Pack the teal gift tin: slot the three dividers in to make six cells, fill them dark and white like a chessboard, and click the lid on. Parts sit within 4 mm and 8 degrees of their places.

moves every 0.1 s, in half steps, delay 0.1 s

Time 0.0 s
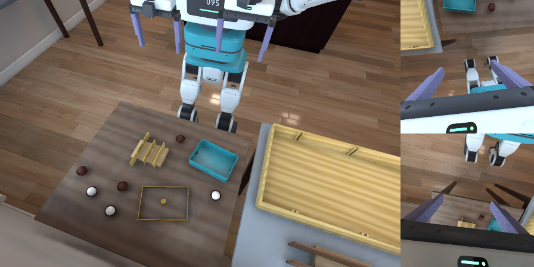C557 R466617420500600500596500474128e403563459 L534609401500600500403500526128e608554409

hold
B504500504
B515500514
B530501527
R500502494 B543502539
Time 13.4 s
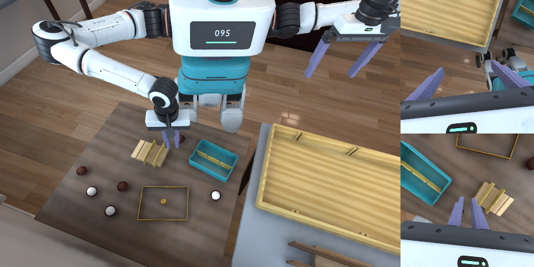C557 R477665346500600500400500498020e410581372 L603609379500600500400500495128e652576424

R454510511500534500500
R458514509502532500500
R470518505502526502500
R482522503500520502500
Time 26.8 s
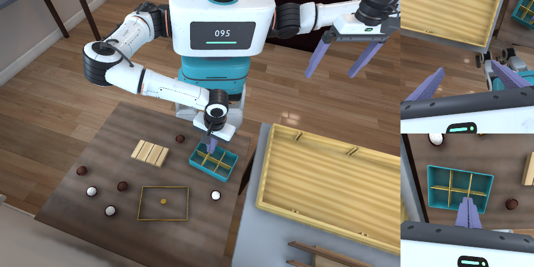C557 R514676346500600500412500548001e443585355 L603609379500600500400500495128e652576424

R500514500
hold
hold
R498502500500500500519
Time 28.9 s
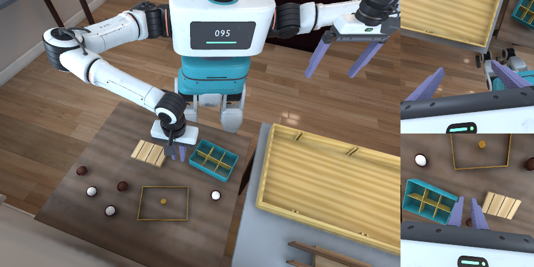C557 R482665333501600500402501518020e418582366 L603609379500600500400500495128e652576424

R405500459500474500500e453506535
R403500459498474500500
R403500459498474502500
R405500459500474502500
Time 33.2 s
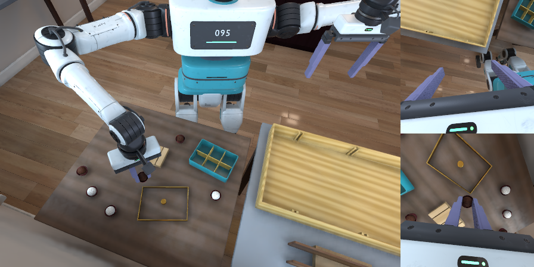C557 R462665316492599495415490449027e412583369 L603609379500600500400500495128e652576424

R606500517496474506500
R606500515496476506500
R606500515494476506500
R606500517494474506500
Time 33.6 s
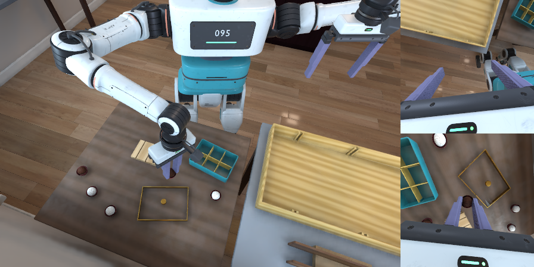C557 R485665320488599489427483434027e428581361 L603609379500600500400500495128e652576424

R606500517494474506500
R606498515494476504500
R604500515494476504500e589492483
R598500515494476504500
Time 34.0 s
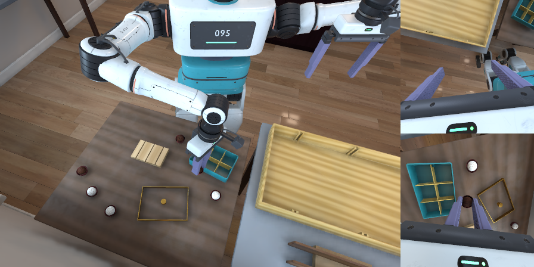C557 R505665323486598483439478424027e442581356 L603609379500600500400500495128e652576424

R586502513494480504500
R568506508494484502500
R548510505496488500500
R526512503498492500500
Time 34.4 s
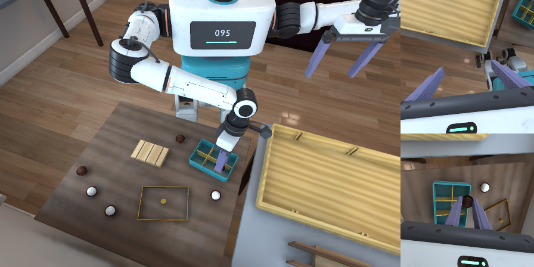C557 R523666326486596477452473417027e461581354 L603609379500600500400500495128e652576424

R510510500498496500500
R502506500
hold
hold
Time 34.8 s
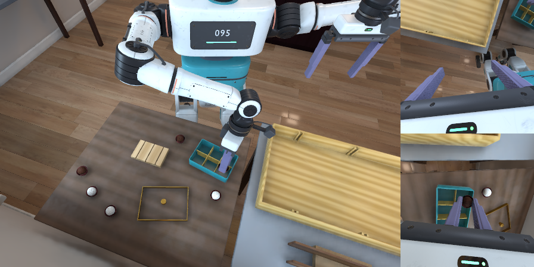C557 R524667326486596475454472416027e462582354 L603609379500600500400500495128e652576424

hold
R500512500
R500526500
R500530500
R500526500
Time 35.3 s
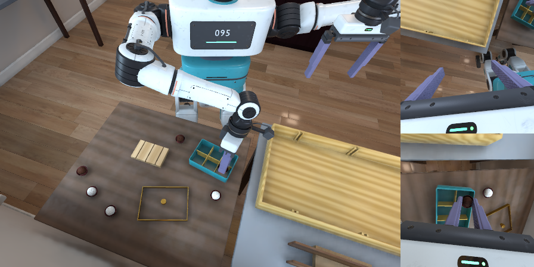C557 R524671326487596476453472416027e463584354 L603609379500600500400500495128e652576424

R502518502
R504510504
R502504504502498498500
R502506502508498496500
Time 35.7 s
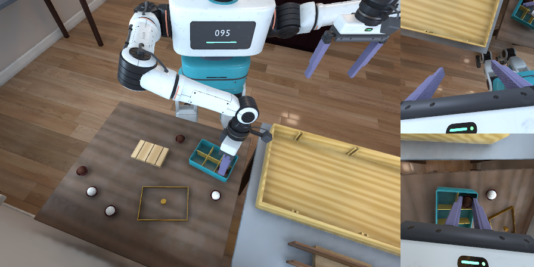C557 R525674326487596476453472416027e463586354 L603609379500600500400500495128e652576424

R500508502516500490500
R500510502524500485500
R500508500529500483500
R500508498526500485500
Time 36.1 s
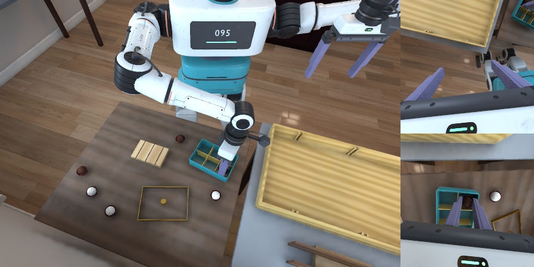C557 R525676327493599487453485413027e459589353 L603609379500600500400500495128e652576424

R500504498516500490500
hold
hold
hold
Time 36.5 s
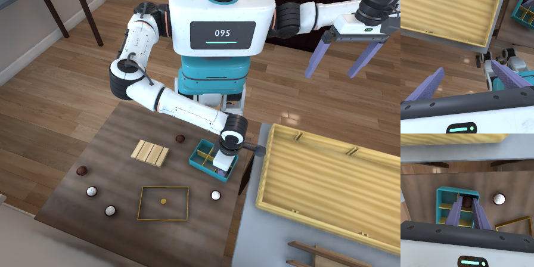C557 R525677327501600500452500412027e456593353 L603609379500600500400500495128e652576424

R500500500500500500503
hold
hold
hold
hold
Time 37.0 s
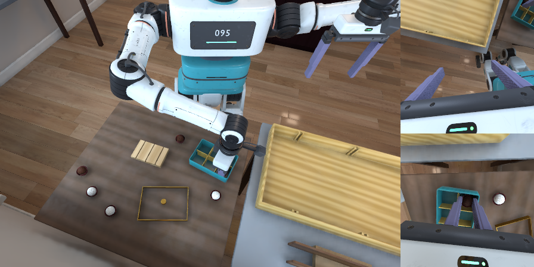C557 R525677327501600500452500412028e456593353 L603609379500600500400500495128e652576424

hold
R500500500500500500497
hold
R500488500
R500468500
R490452498
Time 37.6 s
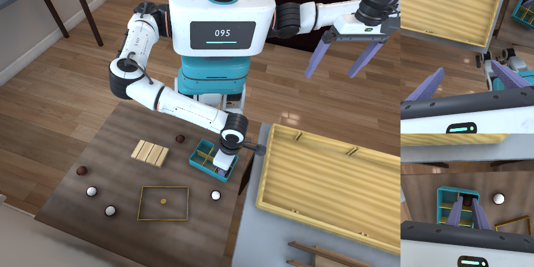C557 R525674327501600500452500412025e455591353 L603609379500600500400500495128e652576424

R472448491
R447458480
R421478472
R405492465
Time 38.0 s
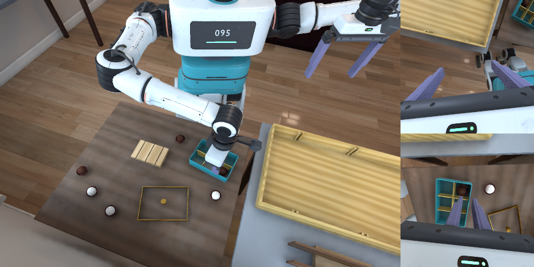C557 R517665324501600499452500412025e450587354 L603609379500600500400500495128e652576424

R399498463
R399500463
R401502463
R401502463e447500520
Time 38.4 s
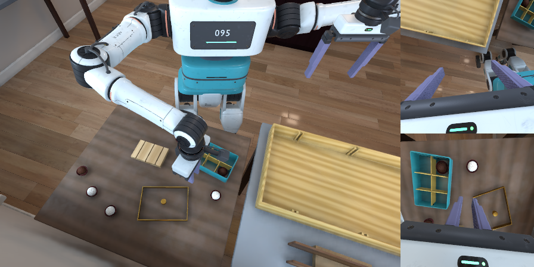C557 R492665315501600500452500412025e431588358 L603609379500600500400500495128e652576424

R399500463e453494521
R399500463e455502521
R399500463e461504519
R401502463e467506517
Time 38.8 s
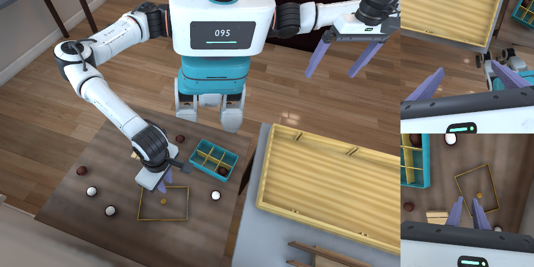C557 R470665306501600500452501412025e421588363 L603609379500600500400500495128e652576424

R401500463
R399500463
R399500463
R405502465
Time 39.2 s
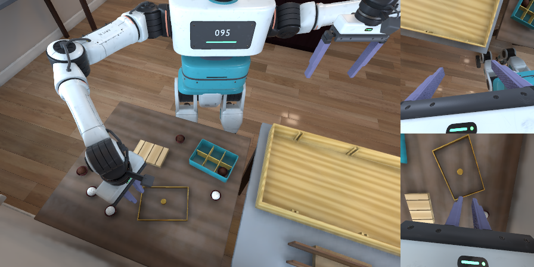C557 R448665298501600500452501412025e416590366 L603609379500600500400500495128e652576424

R409508467
R425516472
R445526478
R468528487
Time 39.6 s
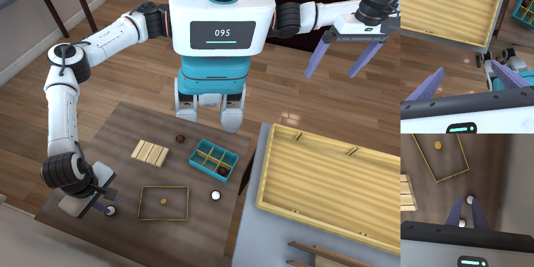C557 R432668292501600500452501412025e416593365 L603609379500600500400500495128e652576424

R486524494
R496516498
hold
hold
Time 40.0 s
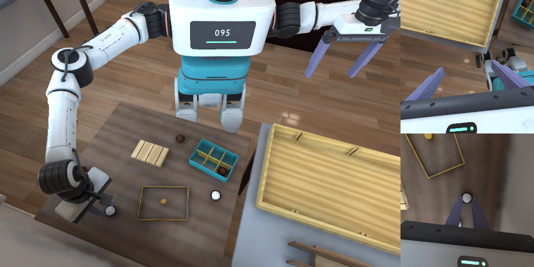C557 R430672292501600500452500412025e416595365 L603609379500600500400500495128e652576424

hold
hold
R500508500500500500509
R500518500
R500528500
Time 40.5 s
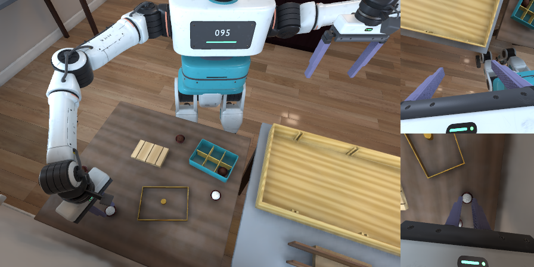C557 R430673292501600500452500412025e416595365 L603609379500600500400500495128e652576424

R500530500
R500526500
R500518498
R500510500
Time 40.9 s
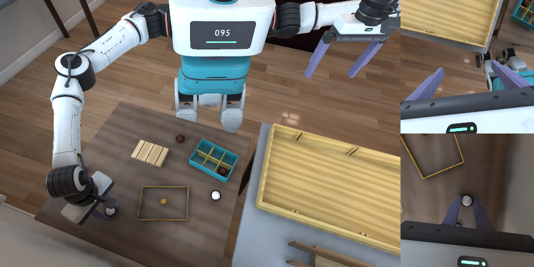C557 R430679291501600500452500412034e417599364 L603609379500600500400500495128e652576424

hold
hold
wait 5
R500502502500502502497
hold
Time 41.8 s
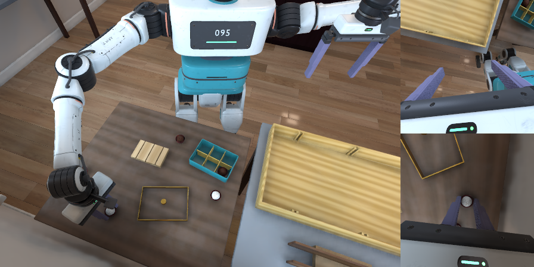C557 R430680292500600500452500412034e417599365 L603609379500600500400500495128e652576424

R500502500500500500496
hold
hold
R500500500500500500497
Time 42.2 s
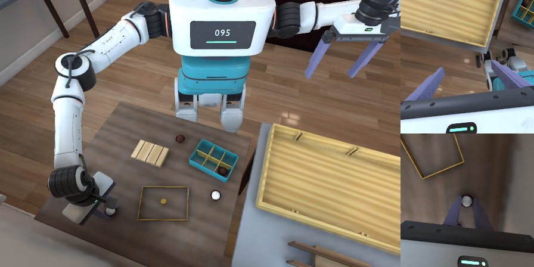C557 R430680292500600500452500412030e417599365 L603609379500600500400500495128e652576424

hold
R500502500500500500497
hold
hold
R500494500
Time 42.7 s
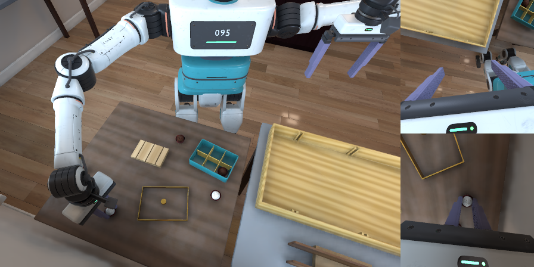C557 R430680292500600500452500412026e417599365 L603609379500600500400500495128e652576424

R502482500
R508458502
R518434509496500502500
R539432519494500504500
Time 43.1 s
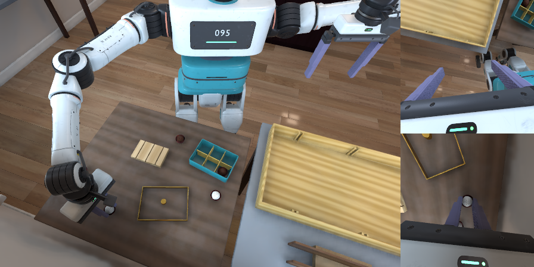C557 R432671292499600499452499412026e415594366 L603609379500600500400500495128e652576424

R569456532494500504500
R591480543494500504500e490470512
R597494547494500504500e498474506
R599498549494500504500e506486498
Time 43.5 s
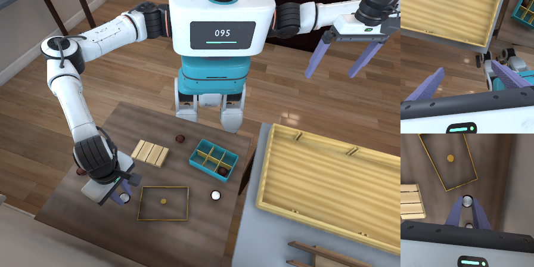C557 R449665301496600493452492413026e412588369 L603609379500600500400500495128e652576424

R599500547494500504500e516494488
R599500547494500504500e524490485
R599502547494500504500e535488479
R599500547494500504500e541488477
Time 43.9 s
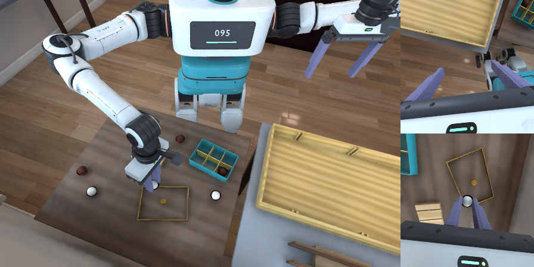C557 R471665312492599487452485413026e417586365 L603609379500600500400500495128e652576424

R599498547492500502500e551488474
R599500547492500502500e559488472
R599500547494500504500
R597500547494500504500
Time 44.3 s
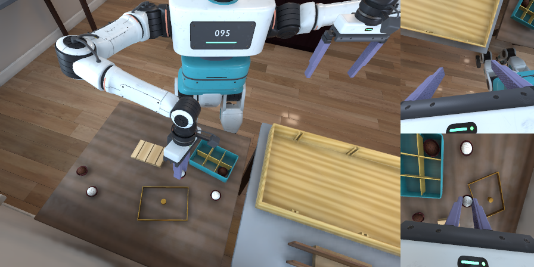C557 R490665321490598482453479414026e426584361 L603609379500600500400500495128e652576424

R593502545494500504500
R581504538494500502500
R565506532496500502500
R543510521
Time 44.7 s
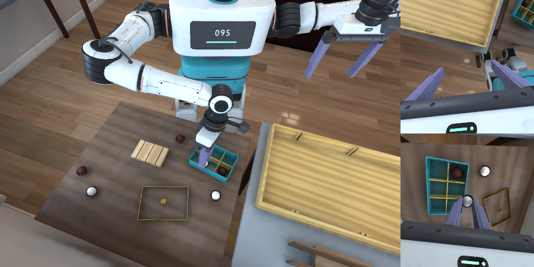C557 R510666331487596477453473416026e446583355 L603609379500600500400500495128e652576424

R524512511498500500500
R510510504
R504506502
hold
